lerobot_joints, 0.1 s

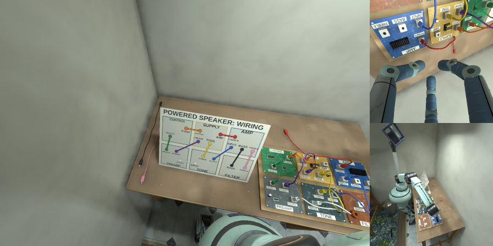R joints 64 56 59 32 82 -126, 359 -484 198, 31 44 -85, 53 66 53, 27, tips 0 -21 146, 19 11 146, -19 11 147. Torso joints 316. Base. Camera 37 224 754, 53 11 -84, 20 -98 0
{"j1.pos": 64.2, "j2.pos": 55.6, "j3.pos": 59.2, "j4.pos": 32.0, "j5.pos": 82.3, "j6.pos": -126.2, "grip.pos": 19, "thumb_x.pos": 0.0, "thumb_y.pos": -20.8, "thumb_z.pos": 146.2, "index_x.pos": 18.7, "index_y.pos": 10.7, "index_z.pos": 146.2, "middle_x.pos": -18.9, "middle_y.pos": 10.6, "middle_z.pos": 146.8, "t1.pos": 315.9, "forward.pos": 0.0, "left.pos": 0.0, "turn_left.pos": 0.0}

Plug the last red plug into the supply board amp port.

{"j1.pos": 63.0, "j2.pos": 51.5, "j3.pos": 63.5, "j4.pos": 31.8, "j5.pos": 79.7, "j6.pos": -112.6, "grip.pos": 19, "thumb_x.pos": 0.0, "thumb_y.pos": -20.3, "thumb_z.pos": 146.4, "index_x.pos": 18.2, "index_y.pos": 10.7, "index_z.pos": 145.8, "middle_x.pos": -18.8, "middle_y.pos": 10.4, "middle_z.pos": 146.8, "t1.pos": 315.9, "forward.pos": 0.0, "left.pos": 0.1, "turn_left.pos": 0.0}
